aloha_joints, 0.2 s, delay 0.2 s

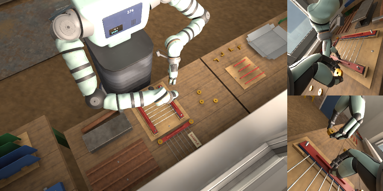R joints 56 18 -63 82 84 -63 -10, 417 91 32, -1 0 -100, 0 100 0, 1, tips 12 33 104, 20 46 105, 6 46 105. L joints 22 50 -48 140 43 -92 77, 338 136 87, 0 -1 -100, -92 40 0, 16, tips 12 -24 104, 21 -53 105, 5 -53 105. Torso joints 233. Base. Camera 709 -263 1001, -37 22 -90, 52 85 0
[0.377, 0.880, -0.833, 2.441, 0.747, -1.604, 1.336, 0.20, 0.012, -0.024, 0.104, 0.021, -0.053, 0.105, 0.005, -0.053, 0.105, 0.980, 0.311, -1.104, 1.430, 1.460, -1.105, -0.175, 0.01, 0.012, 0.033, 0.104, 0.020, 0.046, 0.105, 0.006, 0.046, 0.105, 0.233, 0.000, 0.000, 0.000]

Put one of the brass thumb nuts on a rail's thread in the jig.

[0.395, 0.718, -0.964, 2.402, 0.650, -1.712, 1.393, 0.02, 0.015, -0.050, 0.094, 0.018, -0.039, 0.100, 0.005, -0.040, 0.099, 0.978, 0.310, -1.105, 1.425, 1.457, -1.103, -0.180, 0.00, 0.014, 0.051, 0.097, 0.017, 0.037, 0.101, 0.005, 0.037, 0.100, 0.232, 0.000, 0.000, 0.000]
